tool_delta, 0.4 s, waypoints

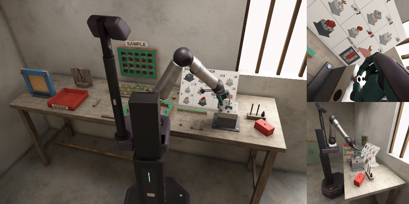R 427 915 1278, 29 95 -9, 29 0 96, 7, tips 17 29 107, 18 60 109, 7 44 66, -10 42 59, -22 41 53. Base. Camera 1055, -3 57 82, 100 5 0

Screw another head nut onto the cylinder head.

R488491503500500500502t500501500i499503500m500500504r500500502l501498503 B500500501
